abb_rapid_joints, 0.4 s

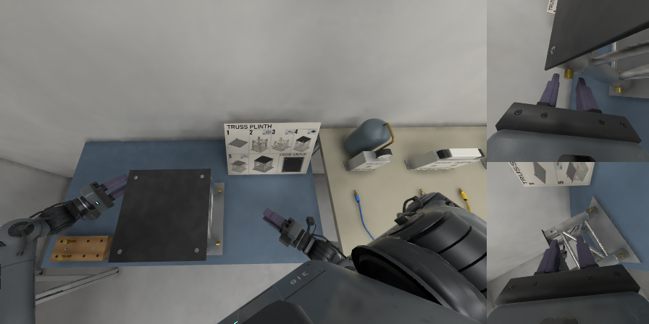R joints -14 53 -92 128 69 4 -68, 203 -129 964, 89 38 -27, -33 11 -94, 34. L joints 35 47 -33 65 -66 30 125, 571 276 996, 30 -87 -39, -43 24 -87, 34. Torso joints 524. Base. Camera 209 -28 1631, 32 -18 -93, -49 -87 0
T_ROB_R: MoveAbsJ [-14.2,53.4,-91.6,128.1,69.1,4.3,-68.3], vmax, fine, tool0;
T_ROB_R: g_MoveTo 33.5;
T_ROB_L: MoveAbsJ [35.5,47.0,-33.4,65.0,-65.5,30.0,125.3], vmax, fine, tool0;
T_ROB_L: g_MoveTo 33.8;
Set_torso [523.7];
Set_base [0.0,0.0,0.0];

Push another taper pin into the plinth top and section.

T_ROB_R: MoveAbsJ [-14.2,53.5,-91.7,128.1,69.2,4.3,-68.2], vmax, fine, tool0;
T_ROB_L: MoveAbsJ [39.6,53.1,-37.3,62.4,-65.8,30.4,121.0], vmax, fine, tool0;
Set_base [0.1,0.2,0.0];
